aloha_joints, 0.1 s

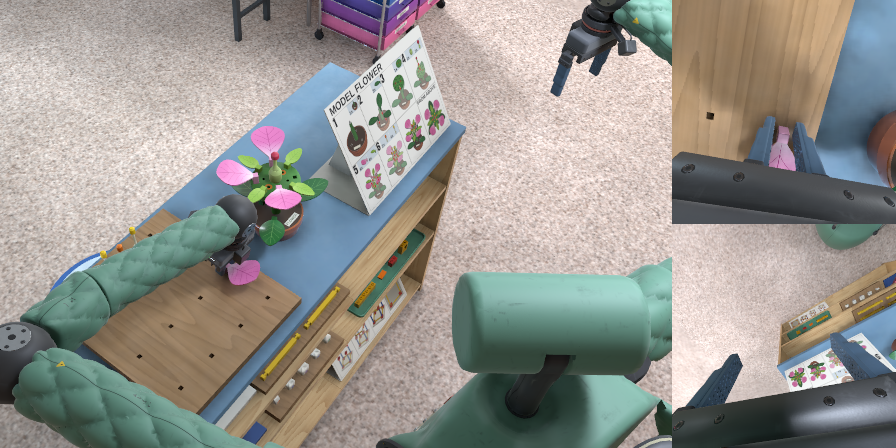R joints 37 102 -12 112 -71 110 -160, 493 -651 429, 0 0 -100, 0 100 0, 110. L joints 94 32 -106 108 75 -76 -84, 755 51 38, 21 6 -98, 30 -95 0, 22. Torso joints 616. Camera -77 450 1293, 48 -42 -77, -60 -80 5
[1.632, 0.560, -1.857, 1.881, 1.312, -1.323, -1.462, 0.20, 0.654, 1.782, -0.210, 1.951, -1.231, 1.915, -2.791, 1.00, 0.616]

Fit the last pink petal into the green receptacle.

[1.632, 0.560, -1.857, 1.881, 1.312, -1.323, -1.462, 0.00, 0.654, 1.781, -0.210, 1.951, -1.231, 1.915, -2.791, 1.00, 0.616]
